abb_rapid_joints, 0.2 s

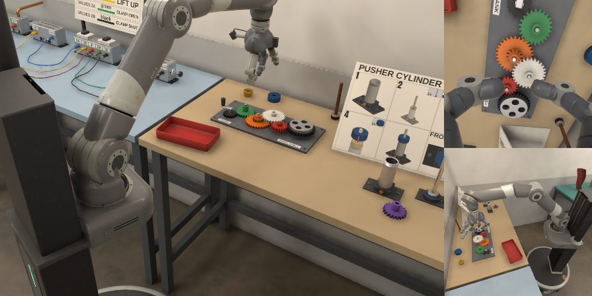R joints -19 40 -12 60 -21 97 -49, 716 150 185, 0 0 -100, 88 47 0, 30, tips 0 -28 158, 30 124 157, 0 26 160, -30 125 157. Torso joints 680. Base. Camera -278 -891 863, 52 64 -56, 78 -62 2
MoveAbsJ [-19.3,40.1,-12.1,59.9,-21.5,96.7,-48.7], vmax, fine, tool0;
g_MoveTo 30.5;
Set_thumb [0.0,-28.1,157.6];
Set_index [30.3,124.2,157.1];
Set_middle [0.0,25.7,160.0];
Set_ring [-30.3,124.6,157.0];
Set_torso [680.1];
Set_base [0.0,0.0,0.0];

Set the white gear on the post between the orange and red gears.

Stop;
